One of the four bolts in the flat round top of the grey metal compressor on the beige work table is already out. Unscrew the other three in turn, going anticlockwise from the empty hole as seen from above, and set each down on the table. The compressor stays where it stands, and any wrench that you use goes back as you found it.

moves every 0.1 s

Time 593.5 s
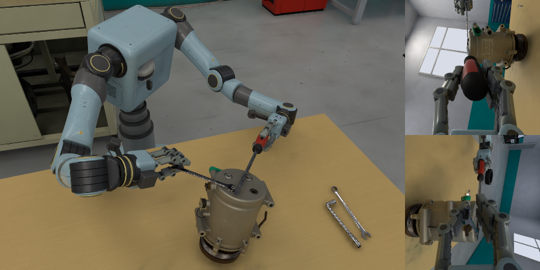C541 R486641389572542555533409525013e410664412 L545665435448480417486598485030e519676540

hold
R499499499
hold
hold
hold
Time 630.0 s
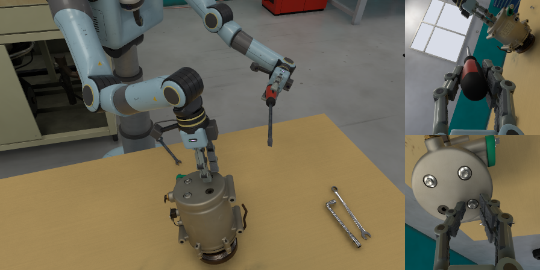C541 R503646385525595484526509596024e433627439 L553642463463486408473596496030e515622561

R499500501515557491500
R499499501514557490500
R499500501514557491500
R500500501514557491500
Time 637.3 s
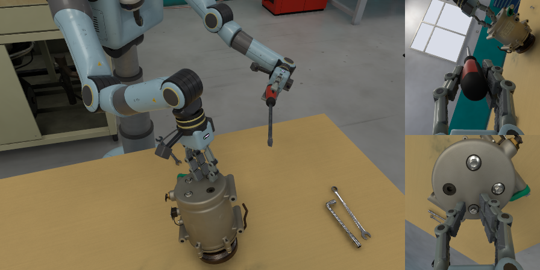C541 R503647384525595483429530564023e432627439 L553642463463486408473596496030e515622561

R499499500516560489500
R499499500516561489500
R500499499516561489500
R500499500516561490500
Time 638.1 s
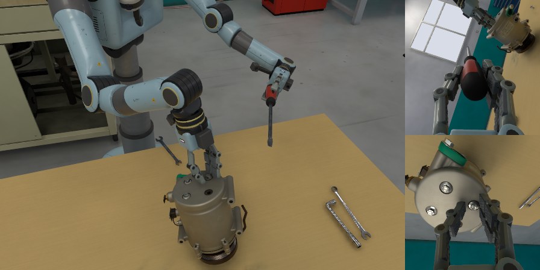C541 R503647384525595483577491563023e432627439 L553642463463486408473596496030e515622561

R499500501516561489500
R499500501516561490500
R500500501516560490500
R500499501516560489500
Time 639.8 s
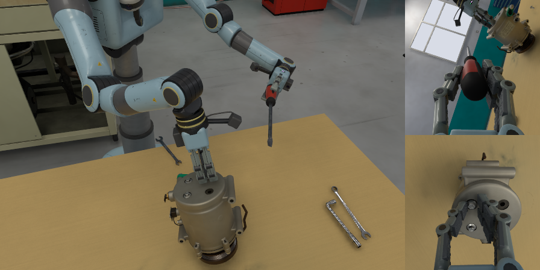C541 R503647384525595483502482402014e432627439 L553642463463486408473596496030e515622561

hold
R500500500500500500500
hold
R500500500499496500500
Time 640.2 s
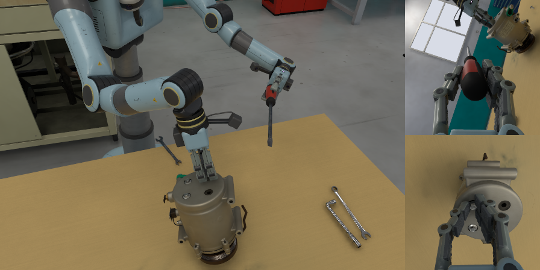C541 R503647384525595484502483402009e433627439 L553642463463486408473596496030e515622561

R500500500494477503497
R500500499488455507500
R500500499485442510500
R500500499484440510500
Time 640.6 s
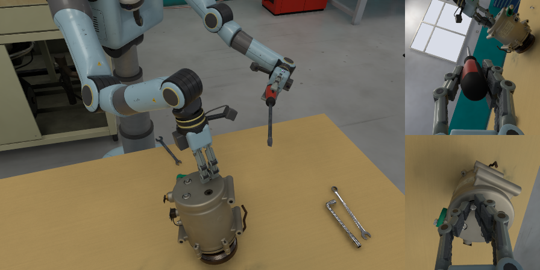C541 R503647384525595484550473418008e432627439 L553642463463486408473596496030e515622561

R500500500484439510500
R500499499484439510500
R500499499484439510500
R500499499484439510500
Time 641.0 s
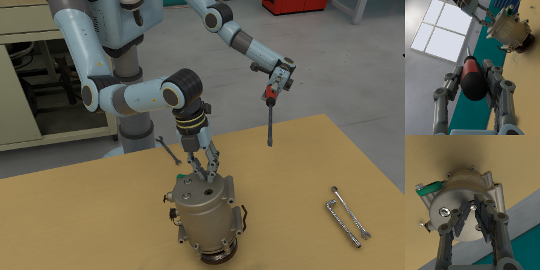C541 R503647384525595483596473489008e432627439 L553642463463486408473596496030e515622561

R501499500484439510500
R501499500484439510500
R501499500484440510500
R500499499484440510500
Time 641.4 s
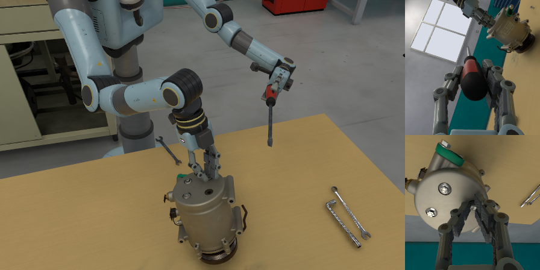C541 R503646384526595483573492568007e432627439 L553642463463486408473596496030e515622561

R500499499484439510500
R501499500484439510500
R501499500484439510500
R501499500484440510500
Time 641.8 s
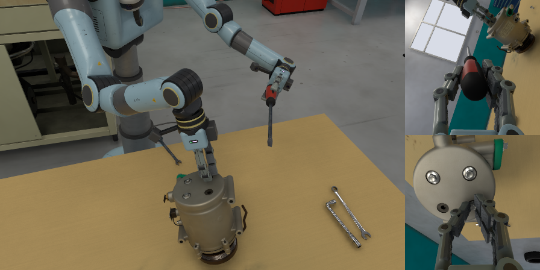C541 R503646384526595484498517598007e433627439 L553642463463486408473596496030e515622561

R500499500484440510500
R500500501484439510500
R500500501484439510500
R500500501484439510500
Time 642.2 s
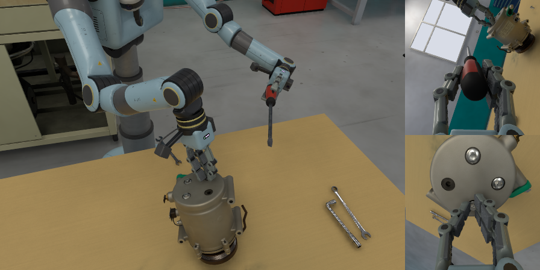C541 R503646384526595484432530567007e433627439 L553642463463486408473596496030e515622561

R500500501484439510500
R500500501484439510500
R500500501484440510500
R500500501485444509515
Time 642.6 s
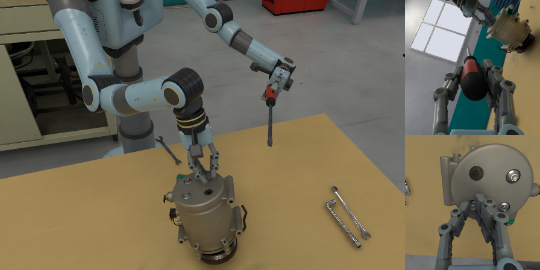C541 R503646384525595483405521477007e433627439 L553642463463486408473596496030e515622561

R500500500491462506500
R500500500496484503500
R499500499499497501500
R499501500501504499500
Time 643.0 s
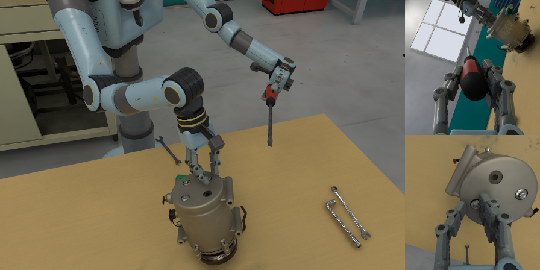C541 R503646384525595483417512445022e433627439 L553642463463486408473596496030e515622561

R499501500506524496500
R499501500512545492500
R500501500515558490500
R499500499516561490500
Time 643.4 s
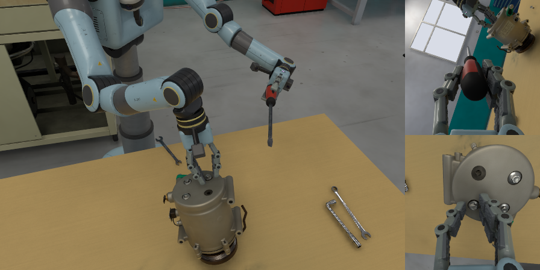C541 R503646384526595483403525493023e433627439 L553642463463486408473596496030e515622561

R500499500516561490500
R500499500516561490500
R500499500516561490500
R499499500515561490500
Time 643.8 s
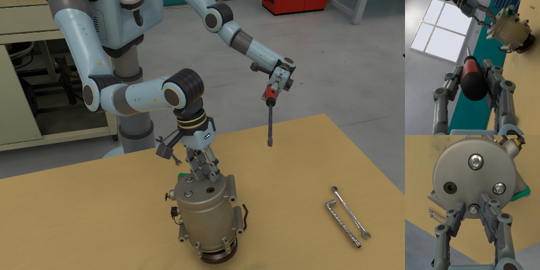C541 R503646384525595484436529572023e433627439 L553642463463486408473596496030e515622561

R499499500515561490500
R499499501515561490500
R500499500515561489500
R500500500516560489500
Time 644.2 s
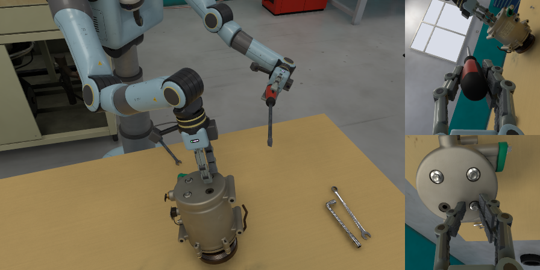C541 R503646384525595483515513598023e433627439 L553642463463486408473596496030e515622561

R499500500516560489500
R498499500516561490500
R499500501516561490500
R499500501516561490500
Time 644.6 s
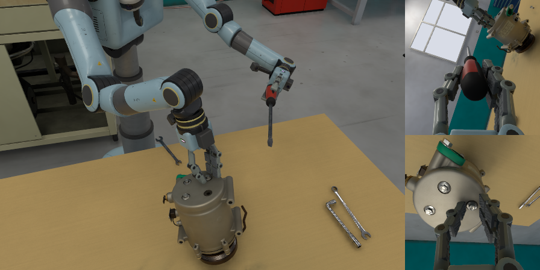C541 R503646384525595483577490563023e433627439 L553642463463486408473596496030e515622561

R499500501515560490500
R499499501515560490500
R500499501516560490500
R500499501516561489500
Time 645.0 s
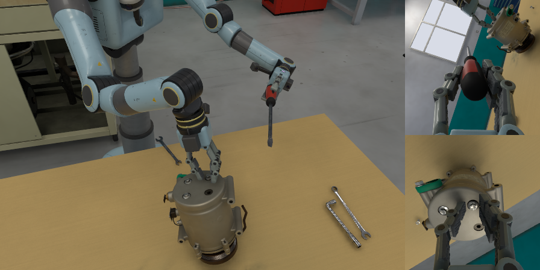C541 R503646384525595483594472483023e432627439 L553642463463486408473596496030e515622561

R500499501516561490500
R500500501515561490500
R500499501515561490500
R500499501514557490500
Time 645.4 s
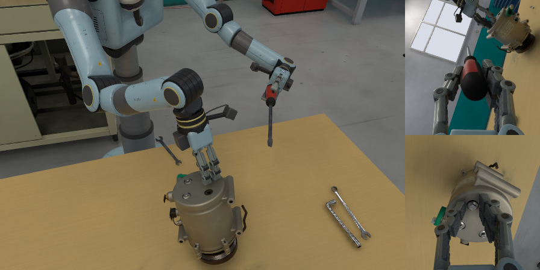C541 R503646384525595483535475410023e433627439 L553642463463486408473596496030e515622561

R500499501510537493500
R500500500504516497500
hold
R500499500500500500500
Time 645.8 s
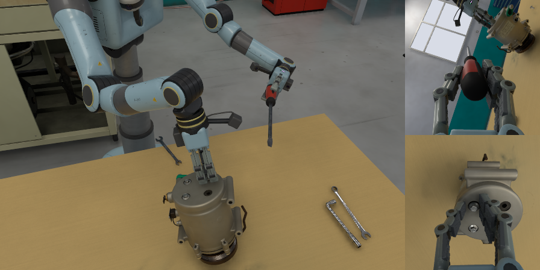C541 R503646384525595483501482402023e433627439 L553642463463486408473596496030e515622561

hold
R499499501500500500483
R499499501
hold
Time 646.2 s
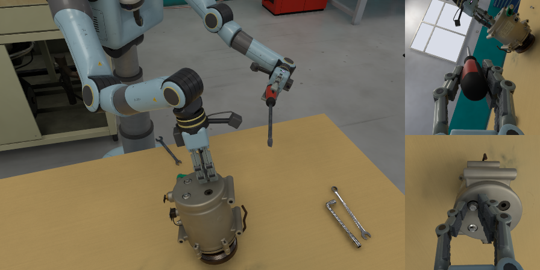C541 R503646384525595483501482402014e433627439 L553642463463486408473596496030e515622561

hold
hold
hold
R500500500497487502500
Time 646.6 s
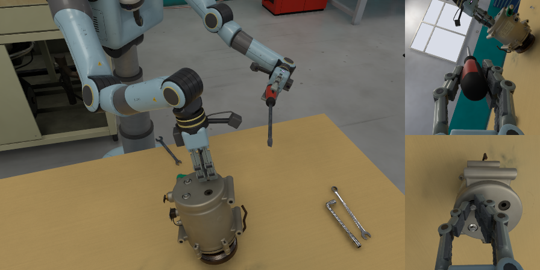C541 R503646384525595483501482402007e433627439 L553642463463486408473596496030e515622561

R499499499491465506500
R499499499487447509500
R499499499485440510500
R500499500485439510500
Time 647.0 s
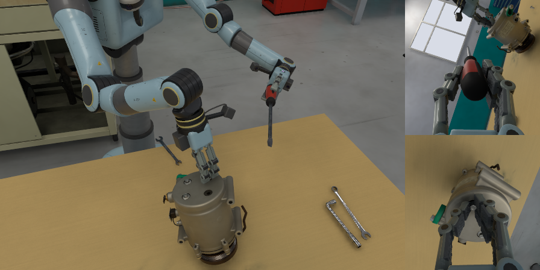C541 R503646384525595484559472424007e433627439 L553642463463486408473596496030e515622561

R500499500484439509500
R500499500484440509500
R500499499484440510500
R500499499484439510500
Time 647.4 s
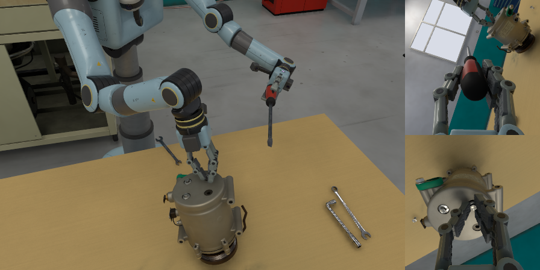C541 R503646384525595483597474499007e432627439 L553642463463486408473596496030e515622561

R500499500484439510500
R500499500484439510500
R500499500484440510500
R500499500484439510500
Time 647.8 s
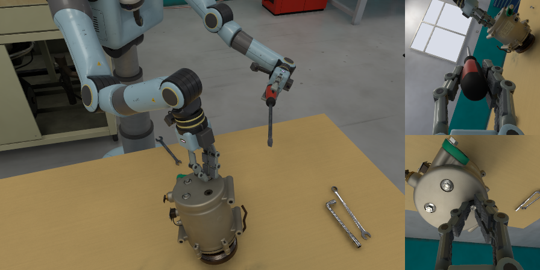C541 R503646384526595484573492568007e432627439 L553642463463486408473596496030e515622561

R500499500484439510500
R500499500484439511500
R500499500484440510500
R500499501484440510500
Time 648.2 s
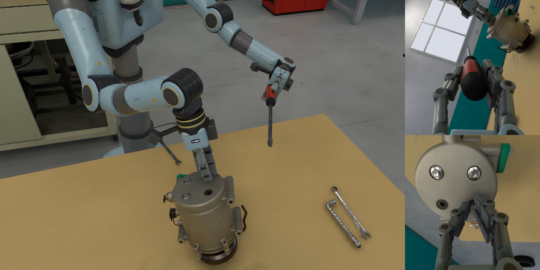C541 R503646384525595484488520597007e433627439 L553642463463486408473596496030e515622561

R500499500484439510500
R500499501484439510500
R500499501484439510500
R500499501484440510500
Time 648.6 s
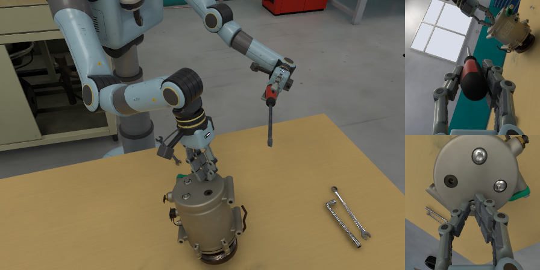C541 R503646384525595484419530550007e433627439 L553642463463486408473596496030e515622561

R500499501484440510500
R500499501484439510500
R500499501484439510500
R500500501488452508516
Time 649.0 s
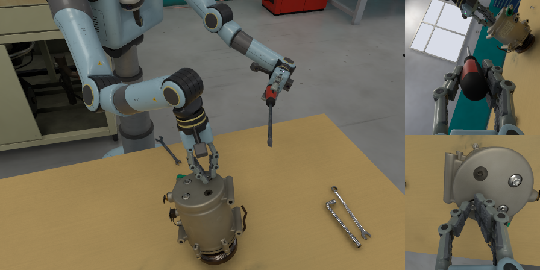C541 R503646384525595483405521477007e433627439 L553642463463486408473596496030e515622561

R500500501493474504500
hold
R499500500500499500500
R499500500504513498500
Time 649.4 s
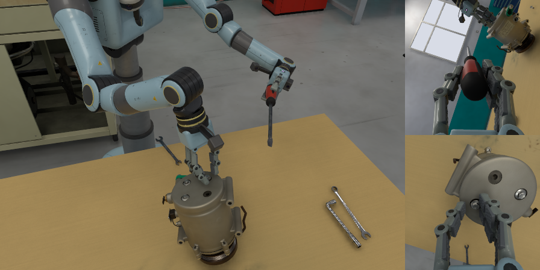C541 R503646384525595483417513445023e433627439 L553642463463486408473596496030e515622561

R499500500509535494500
R499501500514553491500
R499500500516560490500
R500499499516561490500
